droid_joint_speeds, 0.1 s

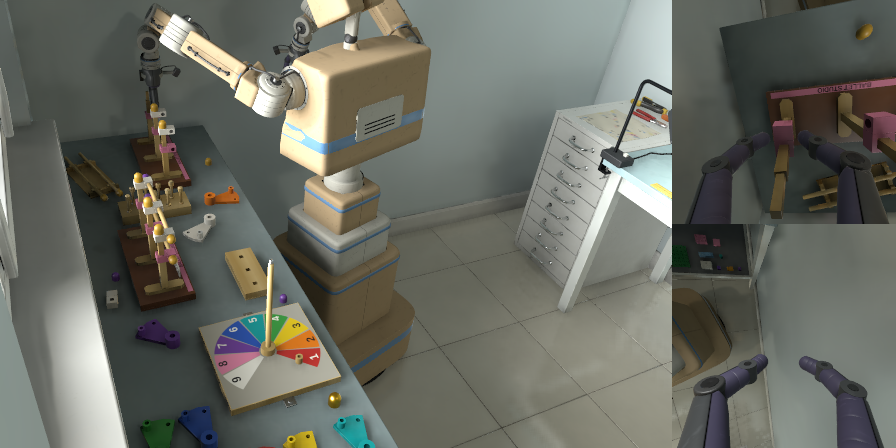R joints 133 6 -113 112 -65 9 -142, 420 -99 181, 37 -1 -93, 85 -40 34, 35, tips 0 -27 146, 0 25 146. L joints 118 25 -130 57 -72 34 98, 529 361 143, 7 -3 -100, -92 39 -8, 32, tips 0 24 146, 0 -24 146. Torso joints 379. Base. Camera -1154 1238 1051, 56 -59 -58, -68 -73 9

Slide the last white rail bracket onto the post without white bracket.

[0.00, 0.00, 0.00, 0.00, 0.00, 0.00, 0.00, 0.72, 0.000, 0.000, 0.000, 0.000, 0.000, 0.000, 0.24, 0.07, 0.37, 0.58, -0.25, -0.22, 0.42, 0.70, 0.000, 0.000, 0.000, 0.000, 0.000, 0.000, 0.000, 0.000, 0.000, 0.00]
